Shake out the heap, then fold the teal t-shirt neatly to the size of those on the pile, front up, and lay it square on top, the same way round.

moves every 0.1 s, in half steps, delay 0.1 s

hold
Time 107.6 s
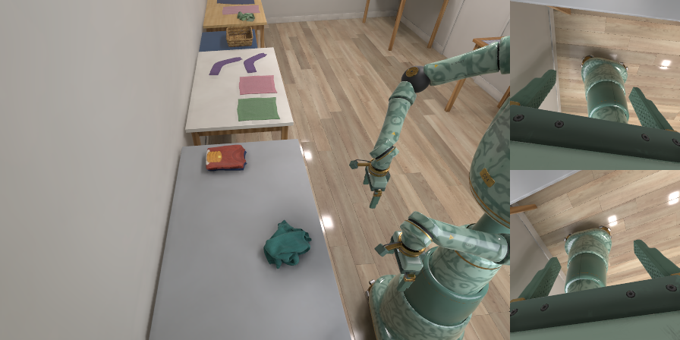C545 R603725438501600500506500600110e635631490 L599719358499600500505500600110e671669344

Le497500491
Le495500480
hold
hold
hold
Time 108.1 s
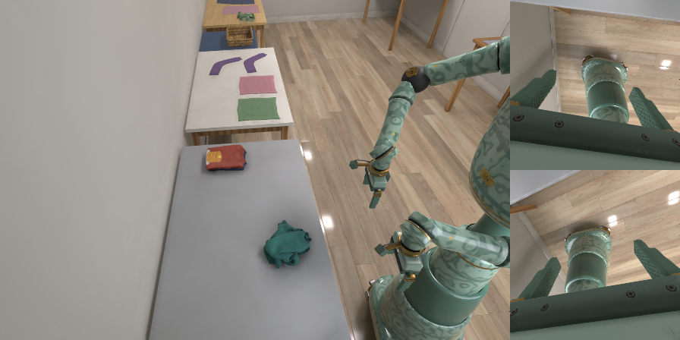C545 R603725438501600500506500600110e635631490 L599719358499600500505500600110e670669341

hold
B501500500
B503499501
B505498501
B508497502
B511497502
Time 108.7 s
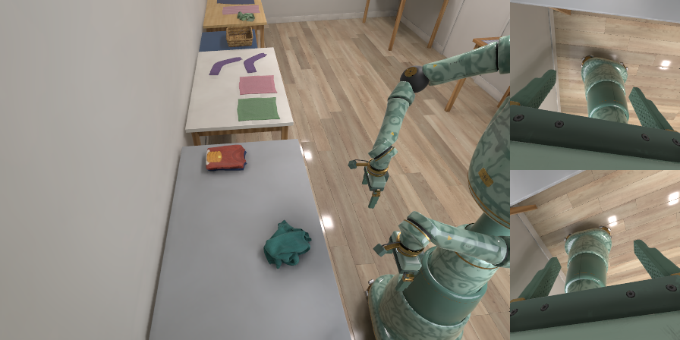C545 R601725439501600500506499600110e633631491 L597719359499600500505500600110e668669342

B513496503
B515495503
B518494504
B520494504
B522493505
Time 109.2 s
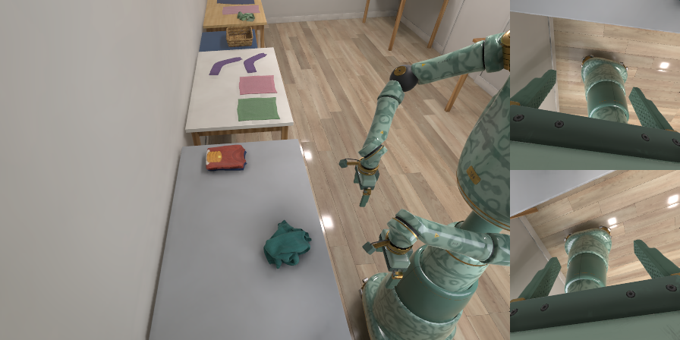C545 R592725441501600500505500600110e623631493 L589719361499600500503500600110e660669345

B524493505
B525492505
B527492506
B528491506
B529491506
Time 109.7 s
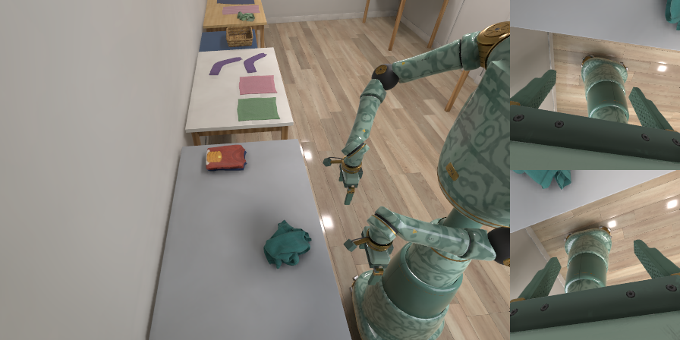C545 R577725444501600500502499600110e607631497 L576719363499600500501500600110e648669349

B530491506
B531491507
B531490507
B531490507
B531491507
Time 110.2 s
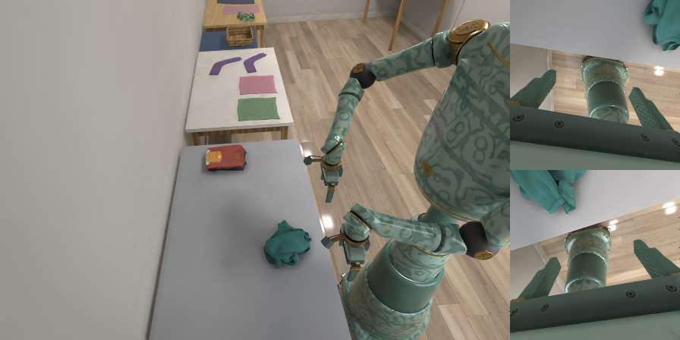C545 R559725447501600501500499600110e588631501 L560719366499600500499500600110e632669354

B531491506
R501498499 B530490506
B530491506
B529491506
B527491506
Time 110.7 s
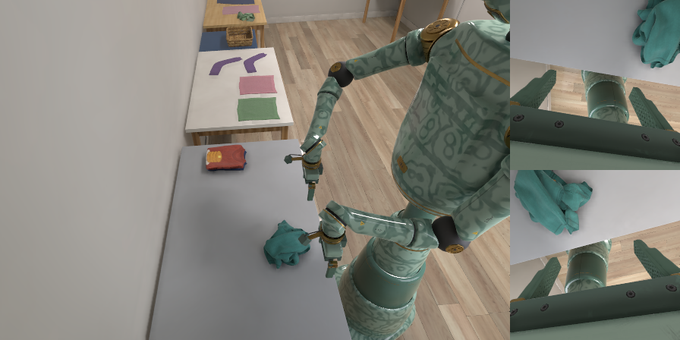C545 R542725449501600500498500600110e569631504 L545719369499600500497500600110e617669358

B526492506
L503498500 B525493506
B523493505
B521493504
B519494504
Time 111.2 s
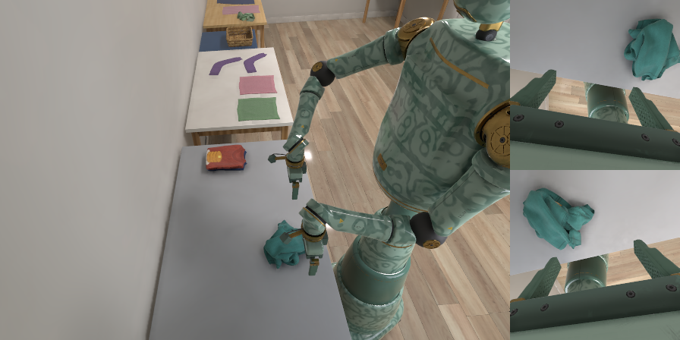C545 R528725451501600501496499600110e554631506 L533719371499600500495500600110e605669361

B517495504
B514496503
B512496502
B510497502
B507498502
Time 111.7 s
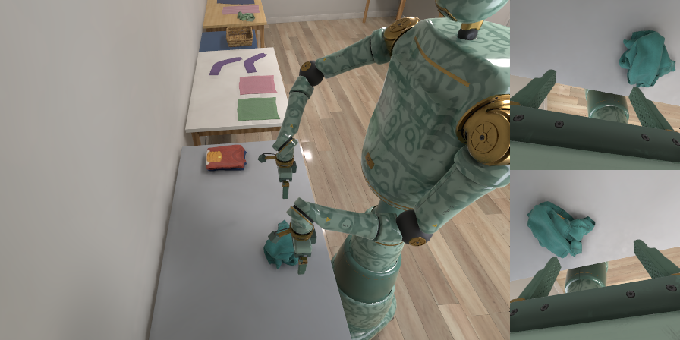C545 R520725452501600501494500600110e546631507 L526719372499600500493500600110e598669363

B504498501
hold
hold
hold
hold
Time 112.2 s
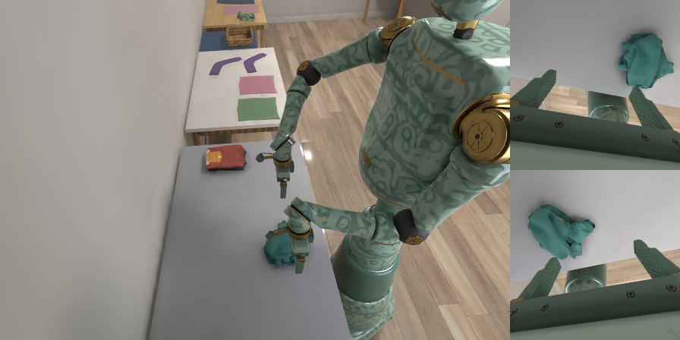C545 R519725452501600501494500600110e545631508 L525719372499600500493500600110e597669364

hold
hold
hold
hold
R500498500 L500498500
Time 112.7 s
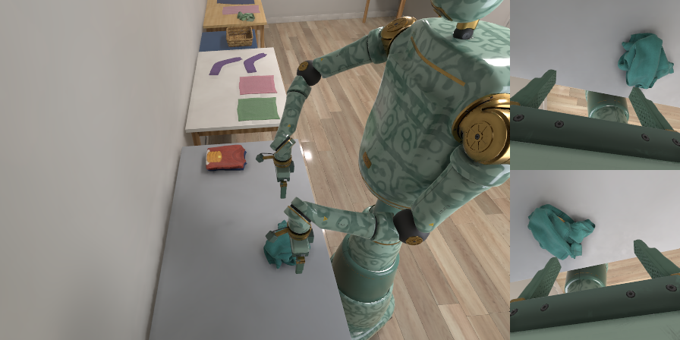C545 R519725452501600501494500600110e545631508 L525719372499600500493500600110e597669364

R500498500e497506506 L500498500e500514508
Re494510511 Le500526514
Re494514511 Le498530516
Re496512510 Le498526516
R501500499e496510507 L500500500e498520513
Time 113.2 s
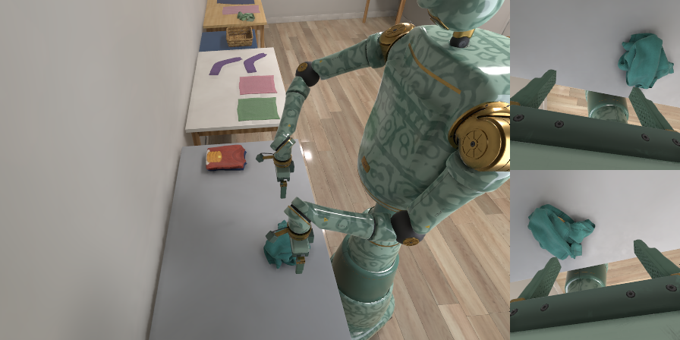C545 R519725452501600501494499600110e544634510 L525719372499600500493500600110e597674367

R501500499
hold
hold
hold
hold
R501496499500506500500 L501494499501504504500
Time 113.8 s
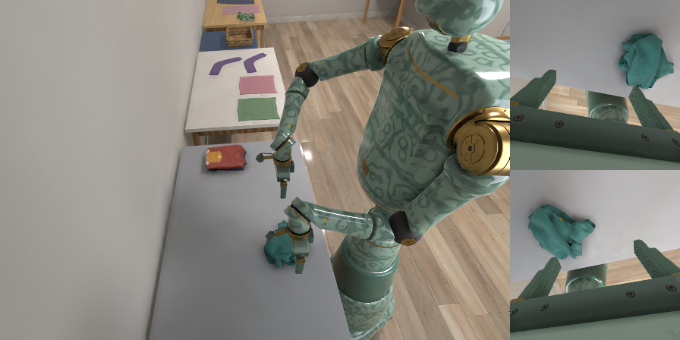C545 R519725452501600501494500600110e543634510 L525719372499600500493500600110e597676367

R503492497500514500500 L503488497504508510500
R504488496500520500500 L504480496507512516500
R506486494500526500500 L504474496509514519500
R506482494500530500500 L504472496512518522500
R506482494500532500500 L504472493511520523500
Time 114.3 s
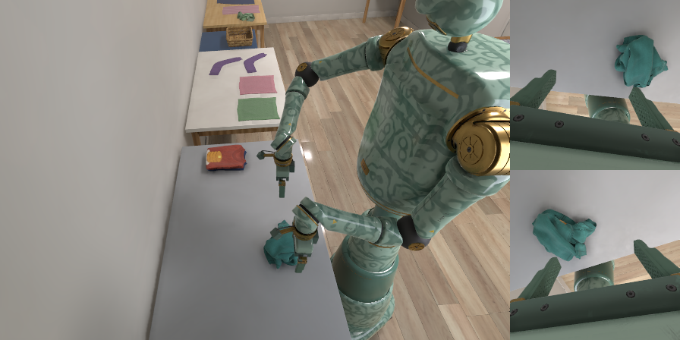C545 R520722451501600501512499599110e544634511 L525714371487599506504494600110e604677361

R506482494500534500500 L504470493509518524500
R506482494500534500500 L506470494512518524500
R506482494500534500500 L507468496512520524500
R506482494500534500500 L507468496512520524500
R506482494500532500500 L506468494512520524500
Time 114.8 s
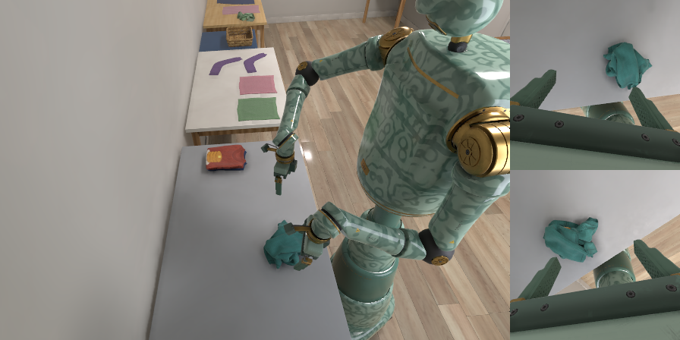C545 R521717450501600500543499590110e544634512 L527706370467592520524488596110e615677351

R506480494500532500500 L506468494512518524500
R506482494500532500500 L507466496511518523500
R507482493500534500500 L507466496509520524500
R507482493499534501500 L507466496511520526500
R506482494500532500500 L507466496512518524500
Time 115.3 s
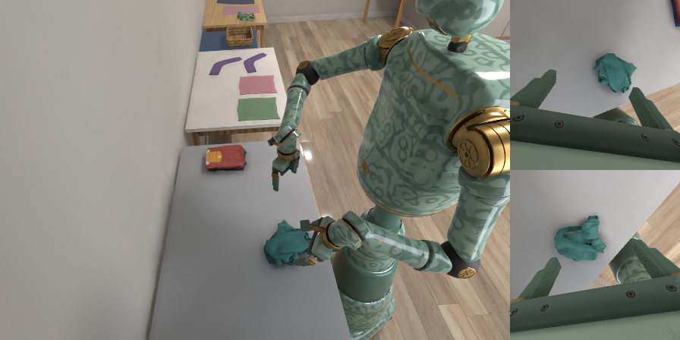C545 R523712448501600500569499573110e545634513 L529697369453580536545487588110e625675341

R504482493500532500500 L507466496512518524500
R504480493500534500500e504508502 L507468496512520524500
R506482494500534500500 L509466495512520524500
R506482494500532500500 L509464495512520524500
R506482494500532500500 L510466496511518523500e522490488
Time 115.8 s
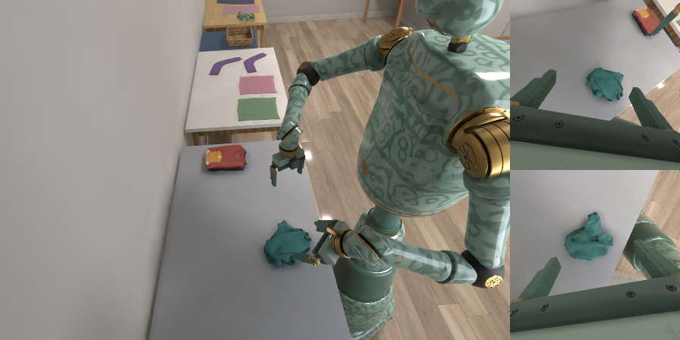C545 R524707446500600500588500548110e545635513 L531687367444563554563490577110e632672334

R506482494500532500500 L510468496511518523500e519492493
R506482494500532500500 L509466497511518523500
R506484494500528500500 L510468496509516521500
R504488496500522500500e494490500 L507476496508512517500
R503490497500516500500e493486501 L506484497507510513500
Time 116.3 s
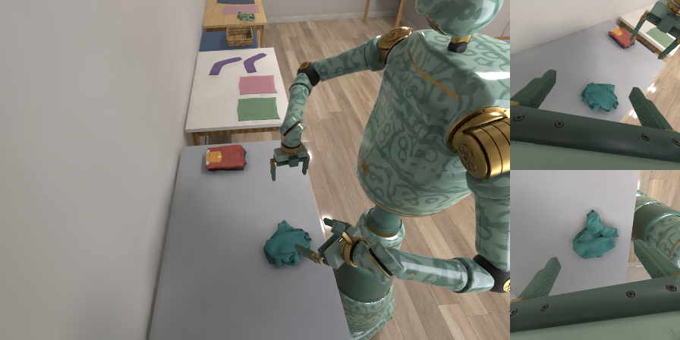C545 R525702445500600500598500519110e545635513 L533678366443545569576499565110e636669332

R501496499500508500500e496492501 L503490500
hold
hold
R500498500
hold
hold
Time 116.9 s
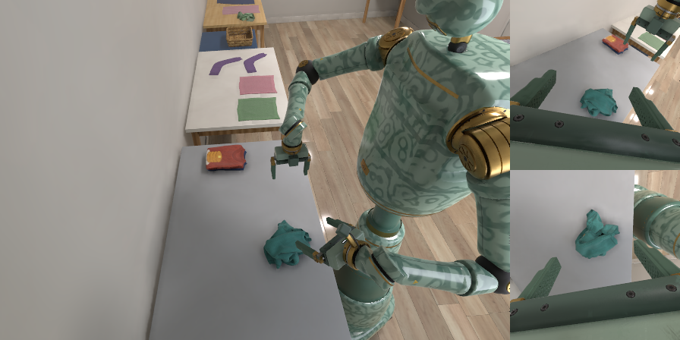C545 R525702445500600500599500515110e544634513 L534677366443542571578500563110e636669331

R500502500 L500502500e502498493
R500510500e497502500 L500510500e503496475
R500520500e493508501 L501522499e505498459
R501530499e493518501 L501532499e504508455
R501538499e493528501 L500540500e501516458
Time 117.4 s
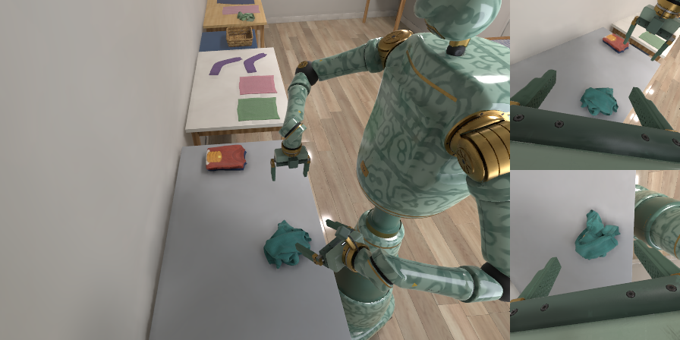C545 R525707444500600500599500515110e543636513 L534683366443542571578500563110e637670324

R501548501e494534500 L500546500e501520463
R500552500e496538498 L503552500e501522469
R500546500e496538498 L503546500e499524476
R500540500e496534501 L500542500e498526480
R501540501e496534501 L500540500e496526482
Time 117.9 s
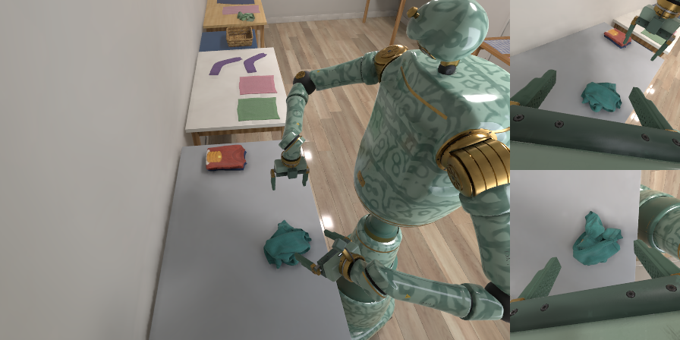C545 R525719444500600500599500515110e542646513 L534695366443542571578500563110e637676316

R501538501e496536501 L500538500e496528482
R500538500e496536501 L500538500e496528482
R500542500e494536500 L500542500e498528483
R501540499e496536501 L500540500e496528484
R501540499e496538501 L501540499e496528484
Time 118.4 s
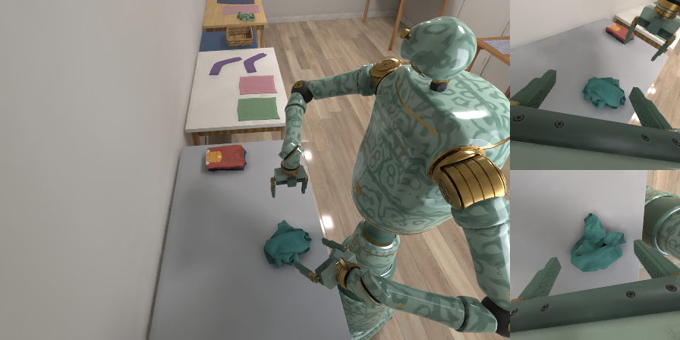C545 R526730444500600500599500515110e541656513 L534706366443542571578500563110e636684312

R500542500e496538501 L503542500e496528484
R500542500e496538501 L501542501e496528484
R500540500e496536501 L500540500e495528486
R500538500e494534503 L500538500e495528486
R500538500e494536503 L500538500e495528486
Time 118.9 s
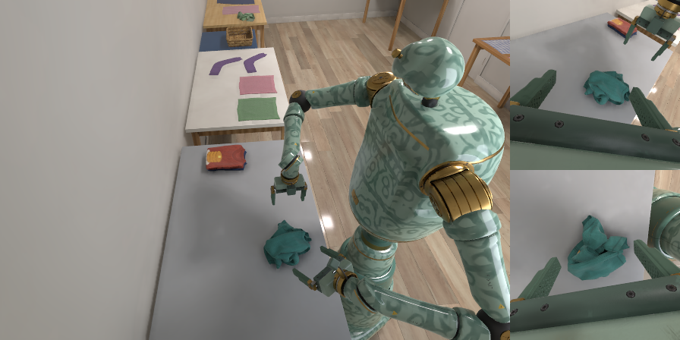C545 R525743444500600500599500515110e539666513 L534718366443542571578500563110e635691308

R501540501e494536503 L501538501e493526484
R501540501e493536501 L501540501e495524483
R500540500e493536501 L501540499e493522481
R500536500e493534501 L500536497e491520479
R500526500e491528503 L500526500e489516477
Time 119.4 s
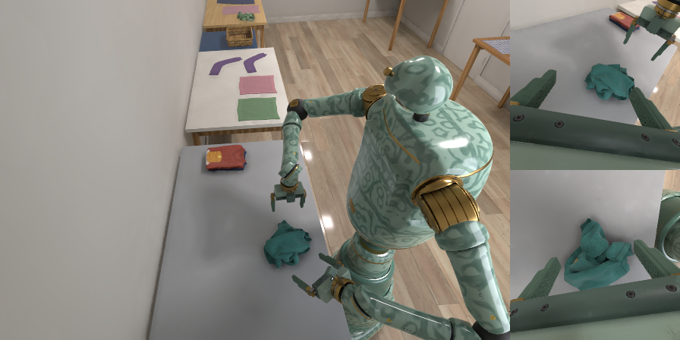C545 R525752445500600500599500515110e537676513 L534728366443542571578500563110e633698303

R500514500e491514503 L501514501e491504479
Re496502501 Le492492486
hold
hold
hold
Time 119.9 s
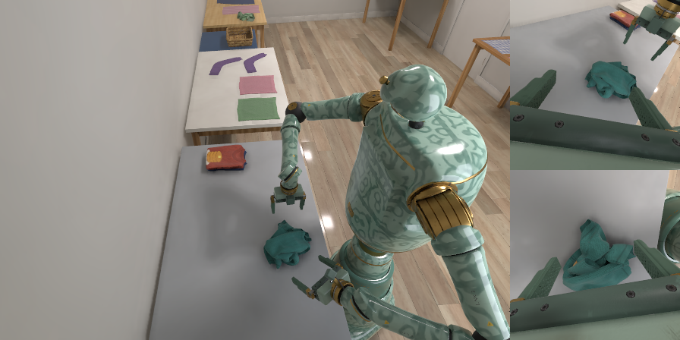C545 R525754445500600500599500515110e536677513 L534730366443542571578500563110e631697299

hold
R499512499
R499526499500502500493
R499542499
R497552497499504501494
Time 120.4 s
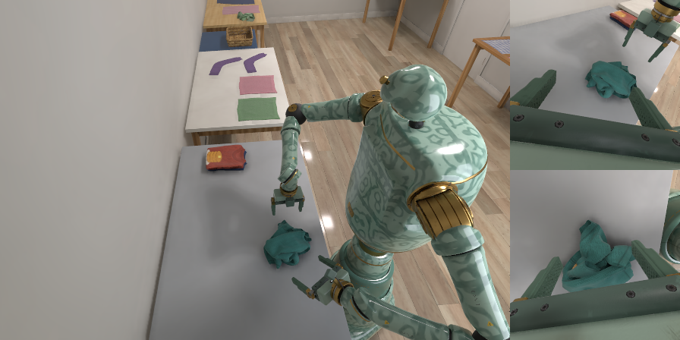C545 R525759444500600500599500515103e537680512 L534730366443542571578500563110e631697299

R494558497
R493562496500504500495
R494560497500504500500
R496554498500504500497
R497544497
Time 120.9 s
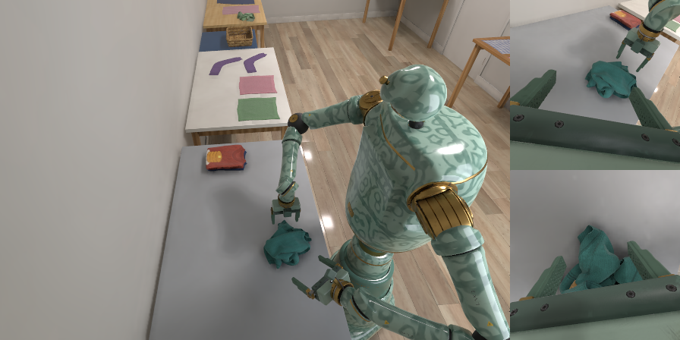C545 R523775443500600500599500511089e539689507 L534730366443542571578500563110e631697299

R497532497499502501500
R499516499 L500500500
hold
hold
R500500500
R500504500
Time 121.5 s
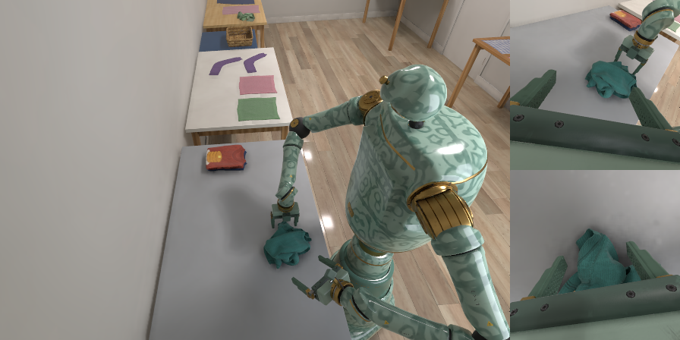C545 R523780443500600500600500510089e540692506 L534730366443542571578500563110e631697300

R500508500
R500508500
R501508501
R501508501
R500508500
